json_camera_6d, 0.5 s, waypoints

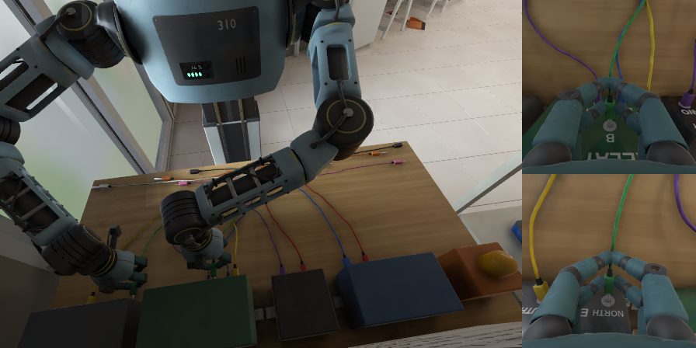R -322 262 601, 4 58 81, 98 -18 8, 0, tips 19 -1 130, 19 8 130, -19 12 130, -19 -11 130. L -116 199 565, 4 58 81, 99 -13 5, 0, tips 19 5 131, 19 -4 132, -19 -10 130, -19 13 130. Base. Camera 674, -4 -59 -81
{"right": {"position": [-0.322, 0.262, 0.601], "rotation": [-0.196, -0.792, 0.579, 0.980, -0.181, 0.085], "gripper": 0.000, "thumb": [0.019, -0.001, 0.130], "index": [0.019, 0.008, 0.130], "middle": [-0.019, 0.012, 0.130], "ring": [-0.019, -0.011, 0.130]}, "left": {"position": [-0.116, 0.199, 0.565], "rotation": [-0.132, -0.802, 0.583, 0.990, -0.130, 0.045], "gripper": 0.000, "thumb": [0.019, 0.005, 0.131], "index": [0.019, -0.004, 0.132], "middle": [-0.019, -0.010, 0.130], "ring": [-0.019, 0.013, 0.130]}, "base": [0.000, 0.000, 0.000]}

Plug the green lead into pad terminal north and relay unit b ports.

{"right": {"position": [-0.319, 0.282, 0.585], "rotation": [-0.195, -0.788, 0.585, 0.980, -0.180, 0.084], "gripper": 0.000, "thumb": [0.019, 0.022, 0.113], "index": [0.019, -0.029, 0.102], "middle": [-0.019, -0.026, 0.104], "ring": [-0.019, 0.026, 0.104]}, "left": {"position": [-0.113, 0.219, 0.549], "rotation": [-0.132, -0.798, 0.587, 0.990, -0.130, 0.046], "gripper": 0.000, "thumb": [0.019, -0.023, 0.112], "index": [0.019, 0.037, 0.097], "middle": [-0.019, 0.028, 0.103], "ring": [-0.019, -0.025, 0.104]}, "base": [0.000, 0.000, -0.001]}
